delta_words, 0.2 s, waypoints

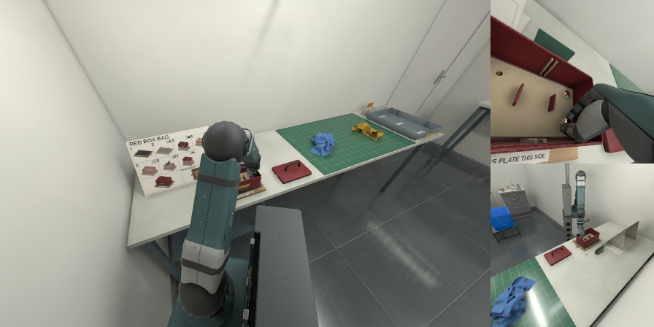R 41 669 633, 5 99 -15, 15 14 98, 4, tips 17 33 124, 16 59 126, 7 45 62. Base. Head -83 41. Camera 723, 0 66 75, 100 0 0

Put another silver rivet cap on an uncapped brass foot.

R down 3 away 1 tipaway 0 close 3t501511497i502489496m500500500 B500500500
